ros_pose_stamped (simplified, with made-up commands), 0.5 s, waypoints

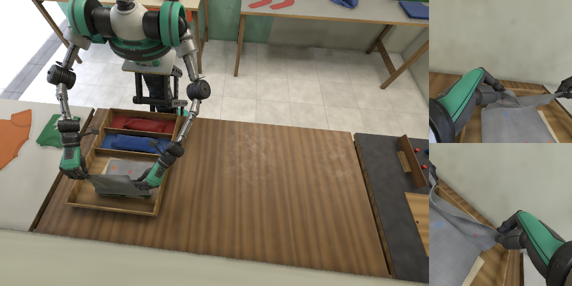R 684 -100 161, 35 9 -93, 91 22 36, 0, tips 16 44 124, 23 52 126, 6 47 126, -13 47 122, -28 49 109. L 683 125 147, 22 -82 -53, -97 -16 -16, 0, tips 13 -43 125, 21 -53 126, 9 -53 128, -12 -47 122, -27 -49 110. Base. Camera 890 482 962, -48 -5 -88, -11 99 1
right_pose: {position: {x: 0.6843, y: -0.1001, z: 0.1609}, orientation: {x: 0.610, y: 0.772, z: 0.143, w: 0.110}}
right_gripper: {position: 0.0000}
right_thumb: {thumb_x: 0.0164, thumb_y: 0.0435, thumb_z: 0.1243}
right_index: {index_x: 0.0231, index_y: 0.0524, index_z: 0.1262}
right_middle: {middle_x: 0.0056, middle_y: 0.0473, middle_z: 0.1255}
right_ring: {ring_x: -0.0128, ring_y: 0.0473, ring_z: 0.1215}
right_little: {little_x: -0.0275, little_y: 0.0487, little_z: 0.1092}
left_pose: {position: {x: 0.6834, y: 0.1249, z: 0.1465}, orientation: {x: 0.640, y: -0.594, z: 0.412, w: 0.259}}
left_gripper: {position: 0.0000}
left_thumb: {thumb_x: 0.0130, thumb_y: -0.0434, thumb_z: 0.1252}
left_index: {index_x: 0.0214, index_y: -0.0531, index_z: 0.1265}
left_middle: {middle_x: 0.0087, middle_y: -0.0526, middle_z: 0.1277}
left_ring: {ring_x: -0.0121, ring_y: -0.0468, ring_z: 0.1219}
left_little: {little_x: -0.0271, little_y: -0.0495, little_z: 0.1096}
base: {forward: 0.0000, left: 0.0000, turn_left: 0.000}

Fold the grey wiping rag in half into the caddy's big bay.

right_pose: {position: {x: 0.6593, y: -0.1007, z: 0.1382}, orientation: {x: 0.605, y: 0.776, z: 0.144, w: 0.107}}
right_thumb: {thumb_x: 0.0193, thumb_y: 0.0750, thumb_z: 0.1078}
right_index: {index_x: 0.0188, index_y: 0.0327, index_z: 0.1170}
right_middle: {middle_x: 0.0049, middle_y: 0.0378, middle_z: 0.1202}
right_ring: {ring_x: -0.0128, ring_y: 0.0472, ring_z: 0.1215}
right_little: {little_x: -0.0270, little_y: 0.0493, little_z: 0.1091}
left_pose: {position: {x: 0.6606, y: 0.1252, z: 0.1252}, orientation: {x: 0.610, y: -0.638, z: 0.388, w: 0.266}}
left_thumb: {thumb_x: 0.0191, thumb_y: -0.0802, thumb_z: 0.1072}
left_index: {index_x: 0.0191, index_y: -0.0316, index_z: 0.1161}
left_middle: {middle_x: 0.0047, middle_y: -0.0379, middle_z: 0.1197}
left_ring: {ring_x: -0.0121, ring_y: -0.0473, ring_z: 0.1219}
base: {forward: 0.0000, left: 0.0001, turn_left: 0.000}
